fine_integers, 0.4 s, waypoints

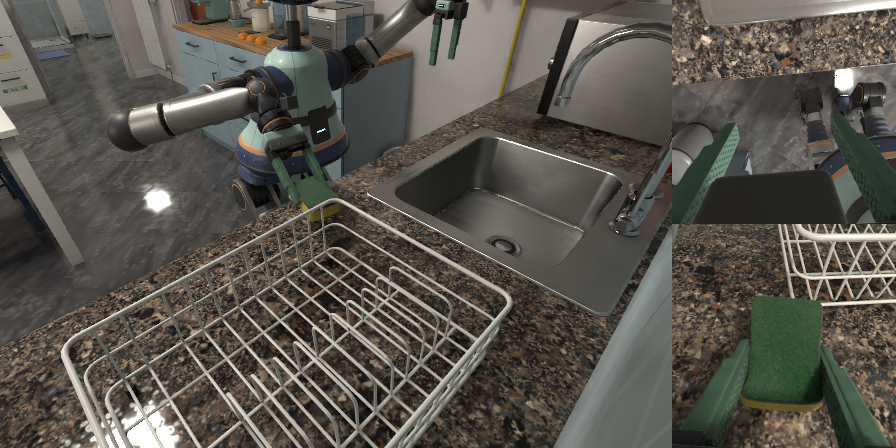R 480 -330 988, 78 -13 -62, -17 -99 -1, 53. L 372 250 1119, -1 0 -100, 0 -100 0, 80. Camera 957 -718 1380, -58 55 -61, 69 72 -1
47977,-33007,98785,27569,-2454,13401,5332,37211,25026,111855,31405,-21,-187,8000

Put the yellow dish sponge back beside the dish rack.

53742,-26214,99049,28052,-993,13888,5160,37206,25043,111856,31399,-21,-189,8000
